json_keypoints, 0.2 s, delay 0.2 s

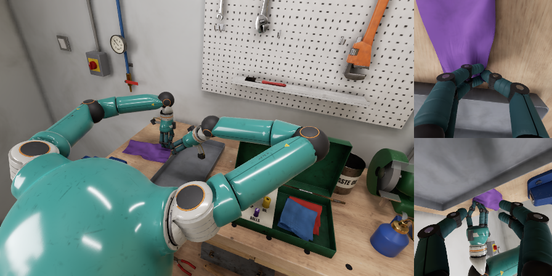R 442 -36 130, 31 60 -74, -84 54 9, 54, tips 0 -36 146, 12 35 147, -12 35 147. L 551 84 37, -6 -2 -100, 100 -4 -6, 0, tips 0 5 143, 12 -6 144, -12 -6 144. Base. Camera -231 -333 665, 80 23 -55, 30 -95 5
{"right": {"points": [405.5, -108.5, 218.1, 473.3, -56.4, 126.2, 411.3, -16.4, 133.0], "thumb": [0.0, -36.3, 145.8], "index": [11.5, 35.0, 147.0], "middle": [-11.5, 34.8, 146.9]}, "left": {"points": [558.0, 86.2, 156.8, 561.2, 83.3, 36.5, 541.3, 84.1, 37.6], "thumb": [0.0, 5.5, 142.9], "index": [11.5, -6.5, 144.4], "middle": [-11.5, -5.5, 144.1]}, "base": [0.0, 0.0, 0.000]}

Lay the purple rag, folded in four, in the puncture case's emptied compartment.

{"right": {"points": [405.6, -108.2, 217.8, 473.5, -56.5, 125.5, 411.0, -16.2, 132.4], "thumb": [0.0, -35.8, 145.9], "index": [11.5, 34.7, 147.0], "middle": [-11.5, 35.1, 146.9]}, "left": {"points": [553.5, 112.3, 190.5, 553.0, 93.1, 71.7, 533.3, 95.9, 73.0], "thumb": [0.0, -9.1, 134.8], "index": [11.5, 5.0, 139.3], "middle": [-11.5, 5.1, 139.9]}, "base": [-0.2, -0.1, 0.000]}
